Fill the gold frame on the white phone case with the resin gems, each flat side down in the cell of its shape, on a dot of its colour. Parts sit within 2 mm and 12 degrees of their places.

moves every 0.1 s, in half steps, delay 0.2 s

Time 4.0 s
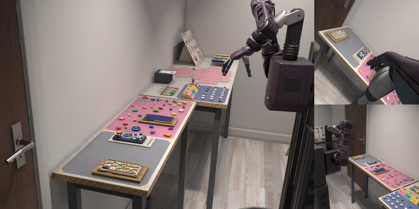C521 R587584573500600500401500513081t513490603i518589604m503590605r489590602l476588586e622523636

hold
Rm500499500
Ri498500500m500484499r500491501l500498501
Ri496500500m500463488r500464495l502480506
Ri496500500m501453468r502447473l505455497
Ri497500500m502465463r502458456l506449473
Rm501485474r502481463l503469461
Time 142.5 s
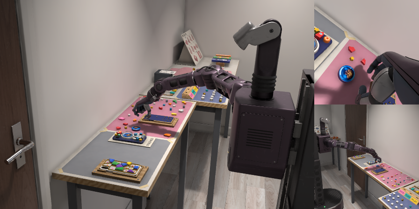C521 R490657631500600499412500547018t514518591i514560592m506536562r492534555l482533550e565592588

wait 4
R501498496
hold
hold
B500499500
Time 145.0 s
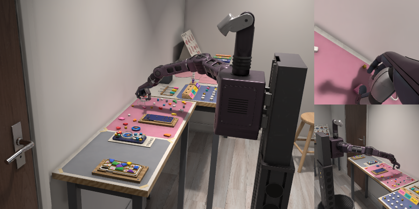C521 R490657696500600500412500548018t514518591i514560592m506536562r492534555l482533550e565592652

hold
hold
hold
hold
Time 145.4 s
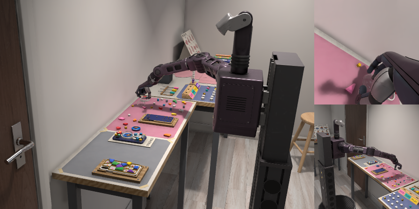C521 R490656700500600500412500548018t514518591i514560592m506536562r492534555l482533550e565592656

hold
hold
R501500496
R503514496
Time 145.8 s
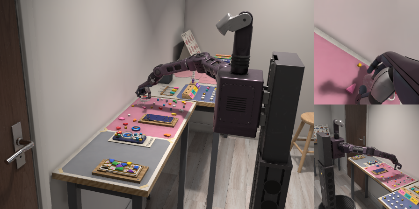C521 R490657700500600500412500548018t514518591i514560592m506536562r492534555l482533550e565592656

R504532499
R504542499
R504542499
R504540499500502500500
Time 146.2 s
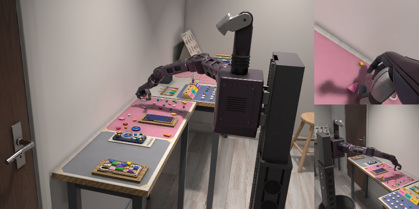C521 R490661700500600500412500548018t514518591i514560592m506536562r492534555l482533550e564595656

R504534499
R502526498
R501516496
R501508496
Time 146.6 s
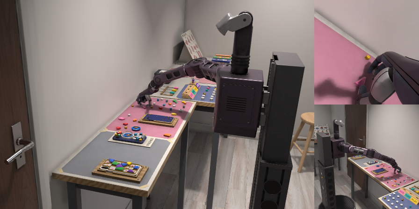C521 R491670700500600500413501549018t514518591i514560592m506536562r492534555l482533550e562600655

hold
hold
hold
Rt500505500i500495500
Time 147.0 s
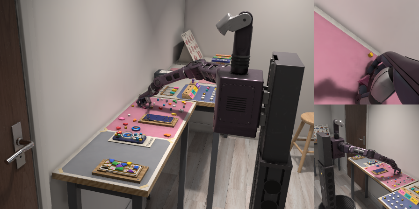C521 R491672700500600500413500549018t514518591i514560592m506536562r492534555l482533550e562601655

hold
Ri501495500
Rt501502500i501495500
Rt500498500i500499500
Ri500499499m500500499r500500499
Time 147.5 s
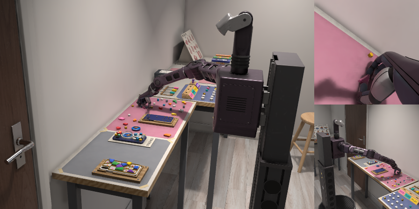C521 R491672700500600500413500549011t514522591i515555592m506536562r492534555l482533550e562601655

Rt500501499i500498499m500500498l500500499
Rr500500498
hold
hold
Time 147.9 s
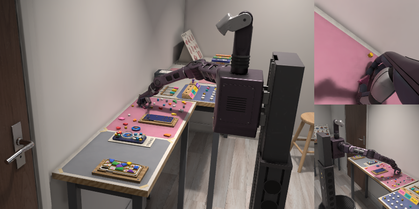C521 R491672700500600500413500549012t514521590i515554592m506536561r492534554l482533549e562601655

R501478496m500500499
R500458492500502500500
R495438473500510500500
R488432449500518500500e529454510
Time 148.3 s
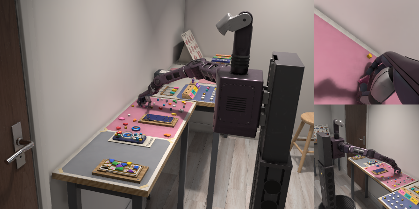C521 R490668700500600500413500549011t514521590i515554592m506536560r492534553l482533549e563598655

R477446420500530500500e523472507
R471468402500540500500
R463482391502546500500
R459492378500550500500
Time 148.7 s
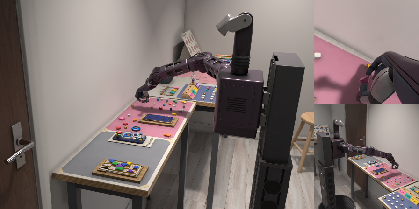C521 R486657685501600500424501565011t514521590i515554592m506536560r492534553l482533549e567591657

R458498373500552500500
R460500374500552500500e408486459
R463500380500550500500e406486451
R465498389500546500500e406480440
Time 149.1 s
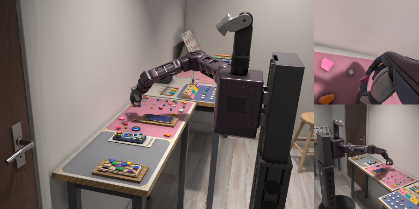C521 R479656663500600500448500586011t514521590i515554592m506536560r492534553l482533549e557589653

R476500416500534500500e424476444
R484498446500522500500e449476457
R493498474500512500500e476486477
hold
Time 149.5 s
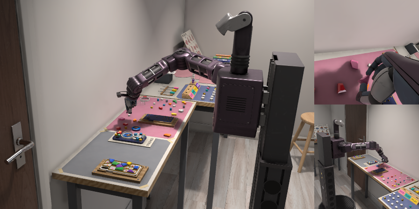C521 R472656642500600501476499597011t514521590i515554592m506536560r492534553l482533549e536584640

hold
hold
B499504500
B498511500
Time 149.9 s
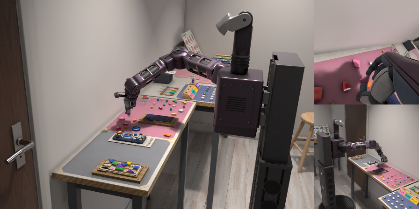C521 R472656641500600500478500598011t514521590i515554592m506536560r492534553l482533549e535583639

B497521500
B495530500
B493538500
R501498494500500500500 B492545500
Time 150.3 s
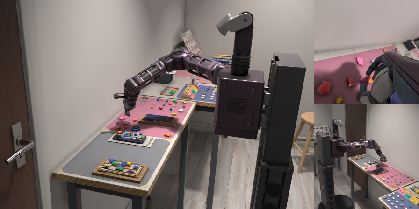C521 R471657633500600500478500598011t514521590i515554592m506536560r492534553l482533549e534583630

R502498498 B491552500
B490557500
B489562500
B489565500
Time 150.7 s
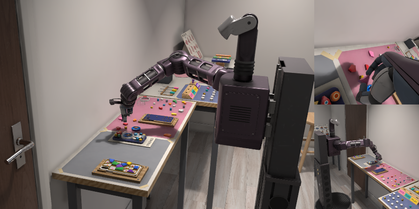C521 R468656611500600500478500598011t514521590i515554592m506536560r492534553l482533549e532583608

B489567500
B488568500
B488567500
B489564500
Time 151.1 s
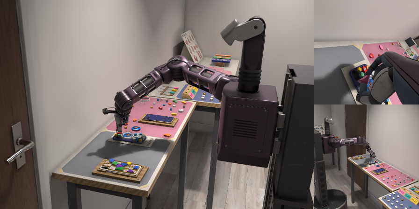C521 R465656581500600500478500598011t514521590i515554592m506536560r492534553l482533549e529583579

B490560501
B490556501
B491551500
B493544500
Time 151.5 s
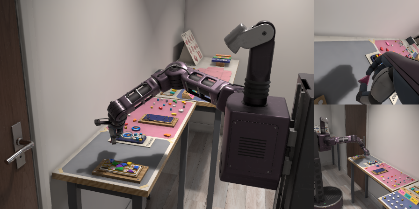C521 R462656553500600500478500598011t514521590i515554592m506536560r492534553l482533549e526583551

B494537500
B495528500
R502500500 B496519500
B498510500
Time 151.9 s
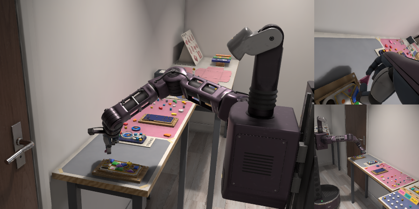C521 R460656538500600500478500598011t514521590i515554592m506536560r492534553l482533549e524583537

hold
hold
hold
hold
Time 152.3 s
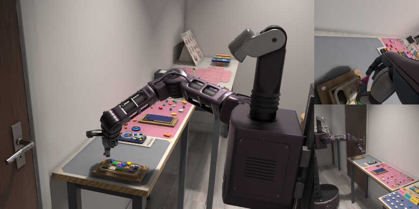C521 R460656534500600500478500598011t514521590i515554592m506536560r492534553l482533549e524583532

hold
R502508498
R502518500
R502524502
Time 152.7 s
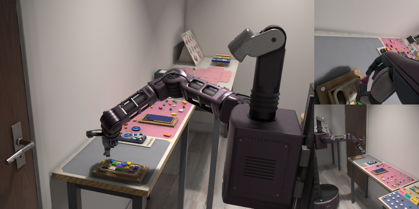C521 R460657534500600500478500598011t514521590i515554592m506536560r492534553l482533549e524584532

R502524500
R502522500
R502520500
R502516500
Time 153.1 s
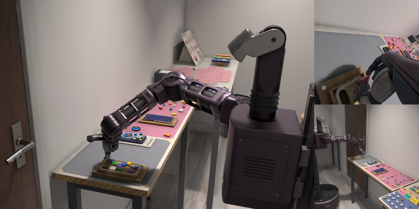C521 R460662535500600500478500598011t514521590i515554592m506536560r492534553l482533549e523587532

R502510498
hold
hold
hold
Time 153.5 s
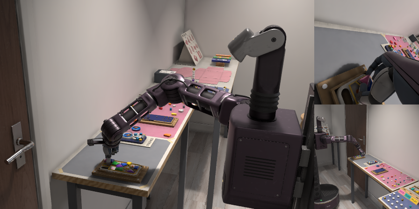C521 R461665535500600500478500598011t514521590i515554592m506536560r492534553l482533549e523589532

hold
hold
R500498500
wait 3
R502498498
hold
R502498500
hold
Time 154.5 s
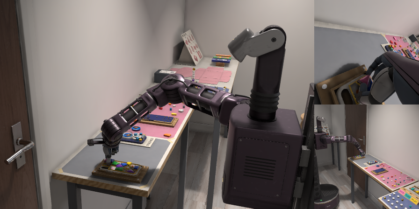C521 R461665535500600500478500598011t514521590i515554592m506536560r492534553l482533549e523589532

hold
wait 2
Ri500499500
Rt500498500i500502500
Rt500496501i500504500
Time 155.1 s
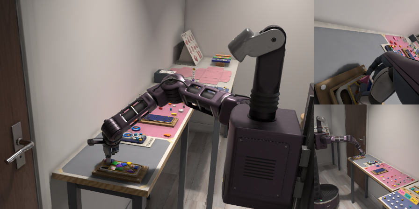C521 R461665536500600500478500598011t514521590i514554592m506536560r492534553l482533549e523589532

Rt500497500
Rt500499500i500503500m500500501r500500501
Rt500501500m500500502l500500501
Rr500500502
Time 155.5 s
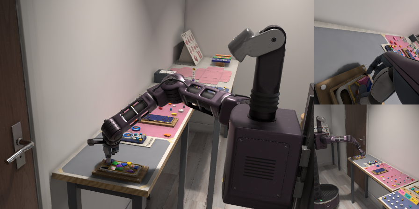C521 R461665536500600500478500598016t514519591i514559592m506536561r492534554l482533549e523589532

hold
Rm500500501
hold
R500496498t499495500i499505500
R502482498
R506466501
R517458516502494500500
R534460535500490500500e548470534
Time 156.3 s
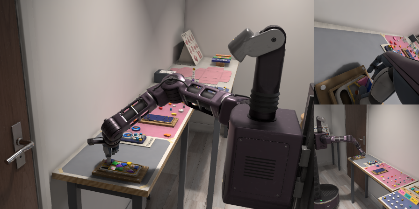C521 R461663536500600500478500598022t513515591i514563592m506536562r492534555l482533550e524587533

R555474562500484500500e574476549
R571490582500478500500e600492561
R580498591500474500500e618514562
R583500596500472500500e633536557
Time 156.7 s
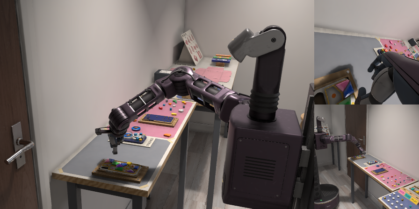C521 R469656545500600501469499595023t513514591i513564592m506536562r492534555l482533550e538583542

R585498596500472500500e636548545
R585498596500472500500
R586498599502472500500
R585498596502474500500
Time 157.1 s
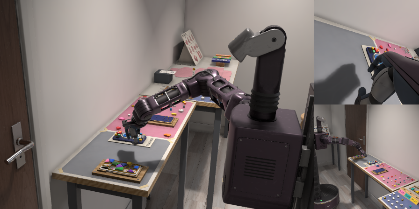C521 R486656566500600500451500587023t513514591i513564592m506536562r492534555l482533550e565590552

R584498598500474500500
R584500598500472500500
R582500598500472500500
R578504591502474500500
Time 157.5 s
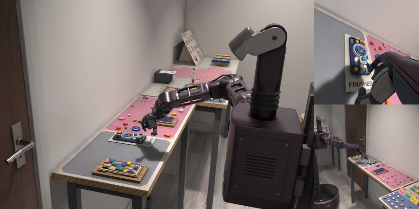C521 R504656587500600500435500576023t513514591i513564592m506536562r492534555l482533550e584593552

R565516574502478500500
R546528556502484500500
R526532532502490498500
R510528510
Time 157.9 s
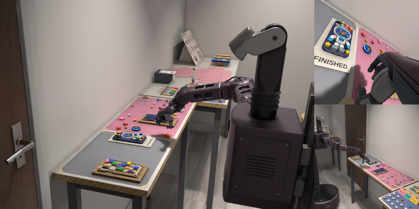C521 R519659605499600500423500564023t513514591i513564592m506536562r492534555l482533550e587595551

R502518498
hold
hold
hold
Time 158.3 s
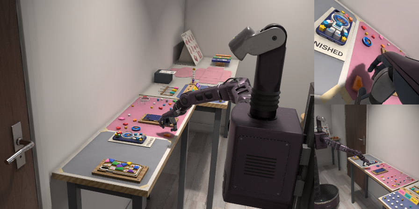C521 R521664608500600501421500561023t513514591i513564592m506536562r492534555l482533550e586595552

hold
hold
R497498495
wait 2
R499498496
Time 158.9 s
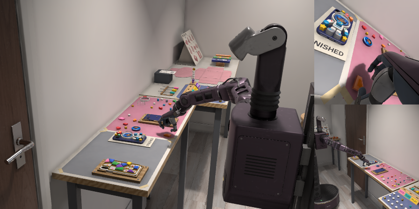C521 R521664608500600501421500561023t513514591i513564592m506536562r492534555l482533550e585595552

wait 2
R500520498
R502540498
R500538498
R500522498
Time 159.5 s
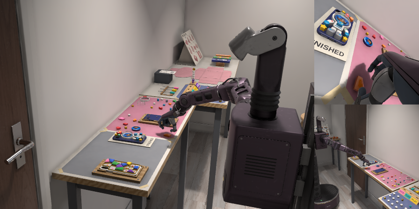C521 R521667608500600500421500561023t513514591i513564592m506536562r492534555l482533550e583596552

R501510496
R501502496
hold
hold
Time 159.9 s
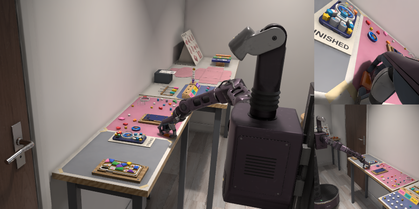C521 R521672608500600501421500561023t513514591i513564592m506536562r492534555l482533550e582597552

Rt501505500i501494500
hold
Ri500495500
Ri500494500
Rt499498500i500498499
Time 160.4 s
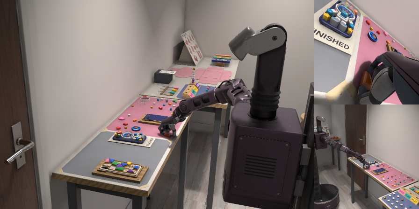C521 R521672608500600501421500561017t514518591i514559592m506536562r492534555l482533550e582597552

Rm500500499r500500499
Ri500500499m500500498l500500499
Rt500502499i500498499r500500498
Ri500498500
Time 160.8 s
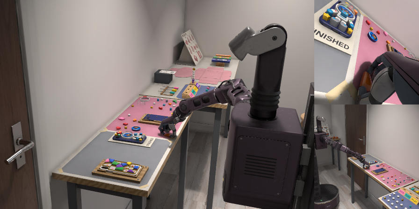C521 R521671608500600501421500561018t513516591i514557591m506536561r492534555l482533549e582597552

hold
Ri500498500
R499494496
R499478496
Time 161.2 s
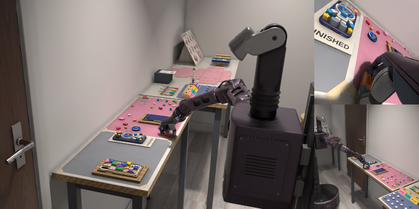C521 R521671608500600501421500561017t514518590i514557592m506536560r492534553l482533549e582597552

R496460491498498502500
R485440475
R468432455500496500500
R447444428502494500500
